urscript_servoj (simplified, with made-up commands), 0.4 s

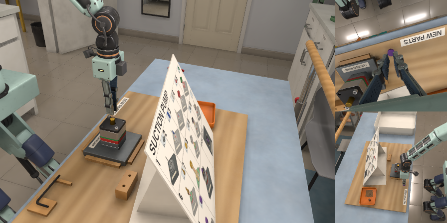R joints -19 17 -3 120 2 43 15, 416 115 75, 0 1 -100, 1 100 1, 14. Torso joints 280. Base. Camera 778 -587 569, -20 82 -54, 96 27 6
servoj([-0.3306, 0.3004, -0.0542, 2.0944, 0.0367, 0.7449, 0.2630])
rq_move(230)
set_torso([0.280])
set_base([0.000, 0.000, 0.0000])

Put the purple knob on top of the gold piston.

servoj([-0.3294, 0.3015, -0.0530, 2.0972, 0.0375, 0.7400, 0.2591])
rq_move(193)
